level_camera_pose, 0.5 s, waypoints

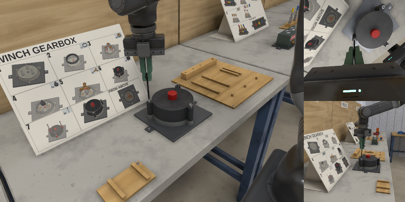R -33 308 609, 0 100 -2, 100 0 -7, 4. Camera 464, -3 55 84, 100 6 0
R492577402500600498600500493004

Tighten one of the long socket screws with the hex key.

R492578402501600498596500529000
